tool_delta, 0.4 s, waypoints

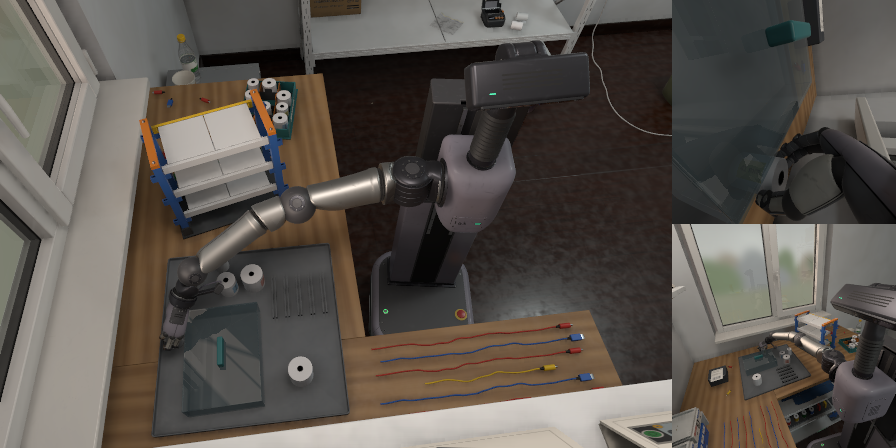R -419 1150 412, -51 86 0, 1 0 -100, 36, tips 13 15 104, 20 63 105, 5 63 105, -8 34 53. Base. Camera 1207, 0 84 54, 100 0 0

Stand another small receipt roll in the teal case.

R473501456500500500485t501513498i499493499m500494499r500500497 B500500500
